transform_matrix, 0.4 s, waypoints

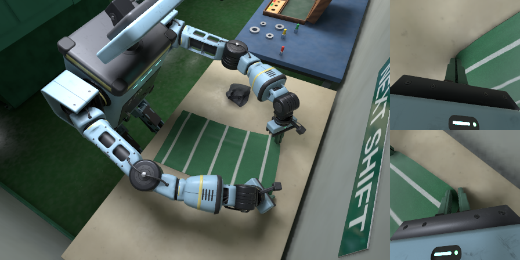R 746 -106 838, 35 55 -76, 84 -55 -1, 16. L 695 140 837, 13 -8 -99, -58 -81 0, 2. Base. Camera 696 -494 1730, -32 47 -82, 86 50 -5
right matrix: 0.421 0.835 0.354 0.746 0.633 -0.549 0.545 -0.106 0.650 -0.006 -0.760 0.838; gripper: 0.016
left matrix: 0.804 -0.582 0.127 0.695 -0.575 -0.813 -0.085 0.140 0.152 -0.005 -0.988 0.837; gripper: 0.002
base: 0.000 0.000 0.000

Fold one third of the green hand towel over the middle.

right matrix: 0.421 0.835 0.353 0.736 0.637 -0.550 0.541 -0.100 0.646 -0.003 -0.763 0.836; gripper: 0.000
left matrix: 0.804 -0.582 0.123 0.695 -0.576 -0.813 -0.086 0.140 0.150 -0.002 -0.989 0.833; gripper: 0.000
